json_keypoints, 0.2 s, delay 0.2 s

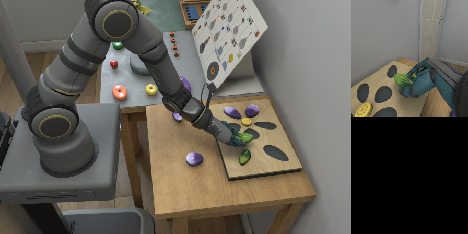R 518 57 66, 70 25 -67, 33 -94 0, 21, tips 12 16 104, 13 61 106, 6 38 53. Base. Camera 314 -514 778, 3 68 -73, 100 -4 0
{"arm": {"points": [434.3, 27.4, 146.6, 511.7, 76.4, 66.5, 525.3, 37.6, 66.4], "thumb": [12.4, 15.6, 104.2], "index": [13.1, 61.0, 105.5], "middle": [5.6, 37.6, 52.9]}, "base": [0.0, 0.0, 0.000]}

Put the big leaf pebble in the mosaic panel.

{"arm": {"points": [470.1, 47.3, 145.9, 559.3, 60.4, 65.6, 559.3, 34.1, 65.6], "thumb": [15.2, 27.6, 102.2], "index": [14.3, 48.5, 103.0], "middle": [5.6, 37.6, 52.8]}, "base": [0.0, 0.3, 0.000]}
